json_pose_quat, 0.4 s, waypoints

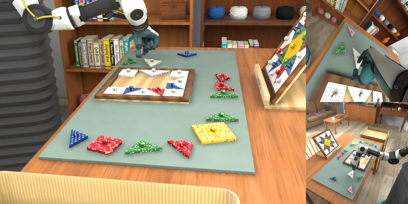R 514 -235 53, -1 1 -100, 50 87 0, 11, tips 18 29 107, 18 65 108, 7 44 73, -10 40 65, -22 40 58. Base. Camera 332 -1500 414, 15 91 -39, 98 -18 -3
{"arm": {"position": [0.514, -0.235, 0.053], "rotation": [0.005, -0.259, -0.966, -0.002], "gripper": 0.011, "thumb": [0.018, 0.029, 0.107], "index": [0.018, 0.065, 0.108], "middle": [0.007, 0.044, 0.073], "ring": [-0.010, 0.040, 0.065], "little": [-0.022, 0.040, 0.058]}, "base": [0.000, 0.000, 0.000]}

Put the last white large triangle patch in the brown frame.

{"arm": {"position": [0.558, -0.187, 0.047], "rotation": [-0.001, -0.380, -0.925, 0.000], "thumb": [0.018, 0.028, 0.107], "index": [0.018, 0.064, 0.108], "middle": [0.007, 0.044, 0.074], "ring": [-0.010, 0.040, 0.066], "little": [-0.021, 0.039, 0.059]}}
